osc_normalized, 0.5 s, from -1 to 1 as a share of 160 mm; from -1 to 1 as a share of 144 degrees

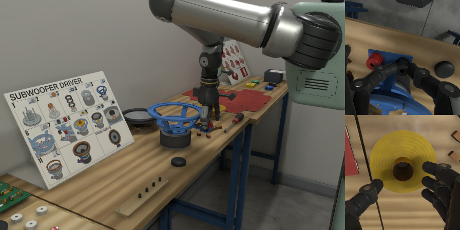R 531 -385 964, -1 0 -100, 0 100 0, 57, tips 0 -38 145, 23 37 147, 0 36 147, -23 36 147. L 395 16 965, 2 -6 -100, -14 99 -6, 9, tips 0 14 144, 23 -80 145, 0 -13 146, -23 -82 143. Base. Camera -15 1076 1380, 43 -84 -32, -88 -47 3

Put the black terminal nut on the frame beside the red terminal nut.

[0.000, 0.000, 0.000, 0.000, 0.000, 0.000, 0.10, 0.000, 0.000, 0.000, 0.000, 0.000, 0.000, 0.000, 0.000, 0.000, 0.000, 0.000, 0.000, 0.000, 0.000, 0.000, 0.000, 0.000, 0.000, 0.80, 0.000, 0.052, 0.015, 0.000, 0.000, 0.000, 0.000, -0.064, 0.022, 0.000, -0.006, -0.007, 0.000, 0.000, 0.000]
